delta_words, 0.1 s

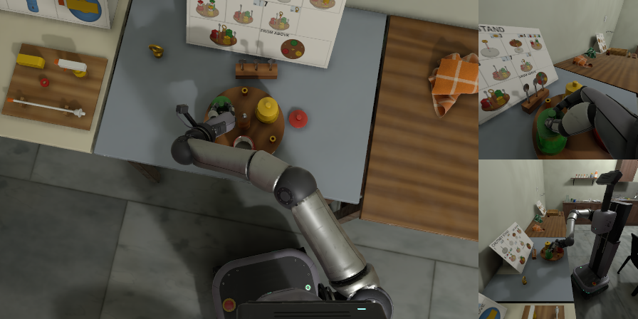R -52 1291 404, -9 69 72, 99 1 12, 5, tips 13 27 105, 13 52 106, 6 38 53, -8 36 47. Base. Camera 1411, 0 98 20, 100 0 0

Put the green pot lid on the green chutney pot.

R up 1 tipaway 0 open 2t500496500i500504500m500500501r500500501 B500500500
